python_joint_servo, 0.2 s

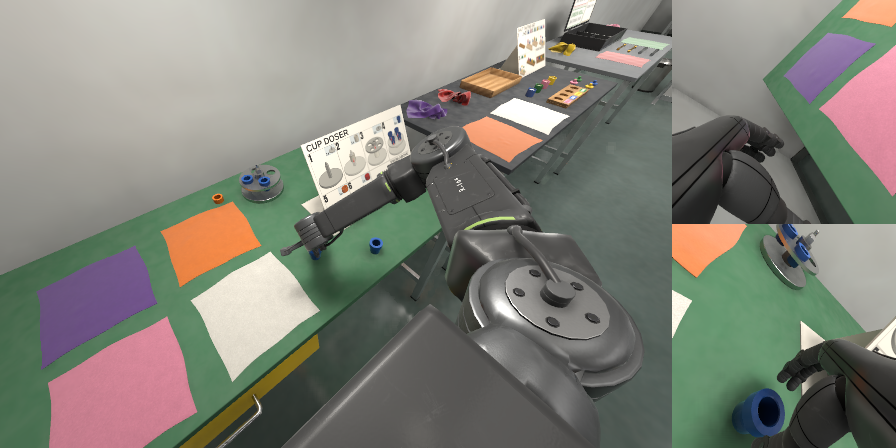R joints 80 51 -120 101 -149 64 -79, 511 -301 904, -6 -13 -99, 92 -40 0, 54, tips 13 6 104, 20 72 105, 6 72 105, -8 33 55, -18 33 50. L joints 41 110 -69 127 58 -27 42, 369 433 1050, 0 0 -100, -100 0 0, 81, tips 13 10 103, 18 -89 104, 3 -90 105, -11 -90 102, -24 -88 86. Torso joints 849. Base. Head -40 48. Camera 113 -50 1517, 51 -43 -74, -64 -77 0
right.servo_j([1.392, 0.888, -2.097, 1.770, -2.607, 1.113, -1.372])
right.gripper.move(0.054)
right.move_thumb(0.013, 0.006, 0.104)
right.move_index(0.020, 0.072, 0.105)
right.move_middle(0.006, 0.072, 0.105)
right.move_ring(-0.008, 0.033, 0.055)
right.move_little(-0.018, 0.033, 0.050)
left.servo_j([0.709, 1.921, -1.209, 2.217, 1.019, -0.477, 0.738])
left.gripper.move(0.081)
left.move_thumb(0.013, 0.010, 0.103)
left.move_index(0.018, -0.089, 0.104)
left.move_middle(0.003, -0.090, 0.105)
left.move_ring(-0.011, -0.090, 0.102)
left.move_little(-0.024, -0.088, 0.086)
torso.move(0.849)
base.move(0.000, 0.000, 0.000)
head.move(-0.696, 0.839)

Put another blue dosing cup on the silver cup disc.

right.servo_j([1.361, 0.870, -2.098, 1.735, -2.627, 1.093, -1.352])
right.move_thumb(0.013, 0.006, 0.105)
right.move_index(0.020, 0.073, 0.105)
right.move_middle(0.006, 0.073, 0.105)
right.move_little(-0.018, 0.033, 0.051)
